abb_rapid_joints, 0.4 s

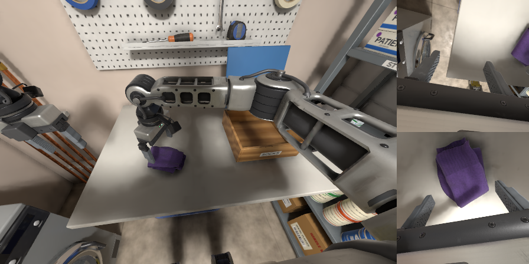R joints 84 0 -90 79 -96 89 17, 422 76 87, 0 0 -100, -88 47 0, 110. L joints 101 72 -98 107 -81 89 -145, 407 331 151, 0 -10 -100, 0 -100 10, 80. Torso joints 466. Base. Head -8 46. Camera 120 -12 451, 69 -10 -72, -14 -99 0
T_ROB_R: MoveAbsJ [84.5,0.1,-89.7,78.8,-95.5,89.2,16.7], vmax, fine, tool0;
T_ROB_R: g_MoveTo 109.5;
T_ROB_L: MoveAbsJ [101.0,71.8,-97.7,106.7,-81.1,88.6,-145.5], vmax, fine, tool0;
T_ROB_L: g_MoveTo 79.5;
Set_torso [466.5];
Set_base [0.0,0.0,0.0];
Set_head [-8.3,45.7];

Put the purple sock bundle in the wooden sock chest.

T_ROB_R: MoveAbsJ [79.4,0.5,-93.6,77.4,-99.7,84.2,19.8], vmax, fine, tool0;
Set_base [0.0,-0.1,0.0];
Set_head [-8.4,45.6];
